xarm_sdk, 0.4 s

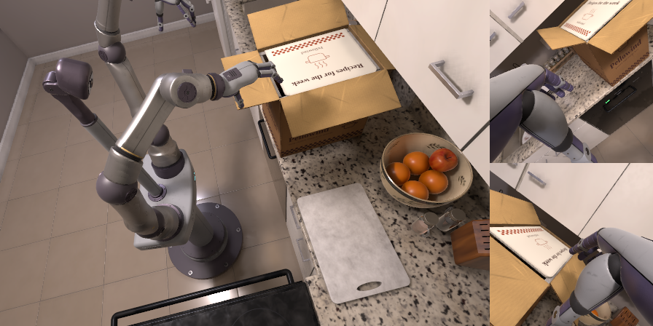R 487 -8 448, 39 25 -89, 82 34 46, 106, tips 16 -12 136, 28 115 137, 6 116 138, -18 116 134. L 236 413 434, 0 0 -100, -100 0 0, 106, tips 17 12 136, 28 -115 137, 6 -116 138, -18 -116 134. Camera 462 -597 1010, -5 53 -85, 99 -10 -12
right.set_servo_cartesian([486.9, -7.7, 447.8, 152.7, -3.9, 114.6])
right.set_gripper_position(850)
right.move_thumb(16.4, -12.2, 135.7)
right.move_index(28.4, 114.8, 137.3)
right.move_middle(5.5, 115.8, 137.8)
right.move_ring(-17.6, 115.8, 133.9)
left.set_servo_cartesian([235.7, 413.0, 434.5, -179.8, 0.1, -90.0])
left.set_gripper_position(850)
left.move_thumb(16.5, 12.1, 135.8)
left.move_index(28.4, -114.9, 137.3)
left.move_middle(5.5, -115.6, 137.8)
left.move_ring(-17.6, -116.0, 133.8)

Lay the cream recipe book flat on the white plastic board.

right.set_servo_cartesian([547.3, 66.2, 443.2, 141.2, -1.9, 125.3])
right.move_thumb(16.4, -12.1, 135.7)
right.move_index(28.4, 114.7, 137.3)
right.move_middle(5.5, 115.7, 137.9)
left.set_servo_cartesian([235.6, 412.7, 434.5, -179.8, 0.1, -90.0])
